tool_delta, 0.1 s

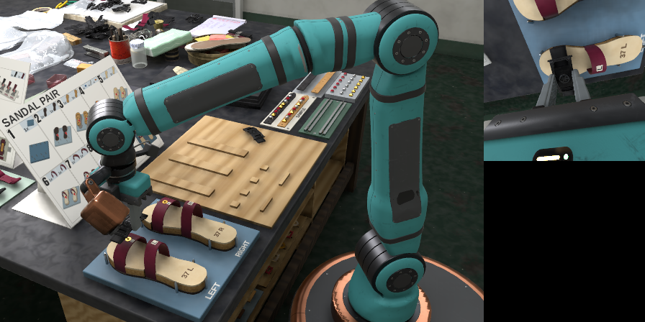R -242 677 799, 0 100 1, 90 0 -44, 27. Camera 805, -1 55 83, 100 1 0

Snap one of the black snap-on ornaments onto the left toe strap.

R493498514501499501473
